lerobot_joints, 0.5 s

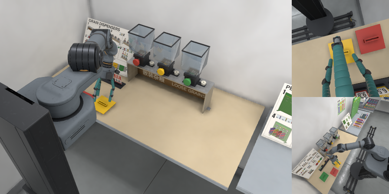R joints -2 -30 101 42 -5 70 154, 470 232 72, -42 -1 -91, -44 88 19, 92. Torso joints 977. Base. Camera -329 -619 1164, 60 40 -69, 55 -83 -1
{"j1.pos": -1.6, "j2.pos": -29.8, "j3.pos": 101.2, "j4.pos": 41.8, "j5.pos": -5.3, "j6.pos": 70.4, "j7.pos": 153.6, "grip.pos": 72, "t1.pos": 977.2, "forward.pos": 0.0, "left.pos": 0.0, "turn_left.pos": 0.0}

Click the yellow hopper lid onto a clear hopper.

{"j1.pos": -0.8, "j2.pos": -30.5, "j3.pos": 101.2, "j4.pos": 42.1, "j5.pos": -4.0, "j6.pos": 68.8, "j7.pos": 153.7, "grip.pos": 72, "t1.pos": 977.3, "forward.pos": 0.0, "left.pos": -0.2, "turn_left.pos": 0.0}
